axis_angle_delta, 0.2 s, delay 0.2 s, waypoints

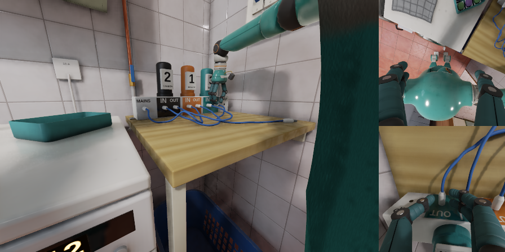R 433 -700 918, 6 -11 -99, 27 96 -9, 27, tips 0 -23 146, 12 21 147, -12 22 147. L 305 -5 1259, 0 0 -100, 0 -100 0, 126, tips 0 75 145, 12 -74 147, -12 -74 147. Base. Camera 150 -75 946, 58 -78 -24, -80 -60 0

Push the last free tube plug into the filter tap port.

right position: -2.2 0.7 2.5; rotation: 0.11 -0.02 -0.99 6.5; gripper: 2.9; thumb: 0.0 -0.1 0.0; index: 0.0 0.1 0.0; middle: 0.0 0.0 0.0
left position: 0.0 0.0 0.0
base: 0.0 0.0 0.0
